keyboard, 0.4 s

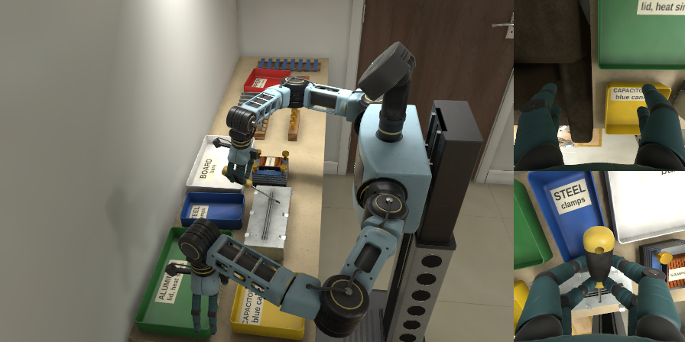R -94 918 1088, -8 100 3, 35 0 94, 24, tips 18 -20 129, 19 20 130, -19 12 129, -19 -12 130. L -147 903 614, 0 100 0, 15 0 99, 112, tips 19 66 131, 19 -66 131, -19 -66 131, -19 66 131. Base. Camera 1069, -3 64 77, 100 5 0

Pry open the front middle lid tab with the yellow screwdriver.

R> a7 r2 s18 i1 j2 x15
